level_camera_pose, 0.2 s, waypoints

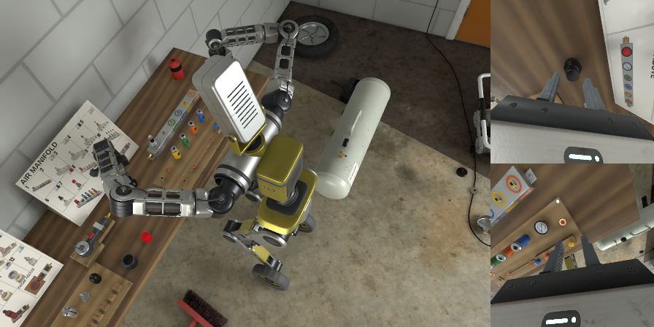R -248 1276 1184, 0 100 0, 73 0 68, 33. L -651 1352 758, 0 100 0, -47 0 88, 44. Base. Camera 2234, -10 86 50, 99 12 0
R438819546500600500573500568033 L337838439500600500453500588044 B500500500

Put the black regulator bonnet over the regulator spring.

L337839440500600500454500589044
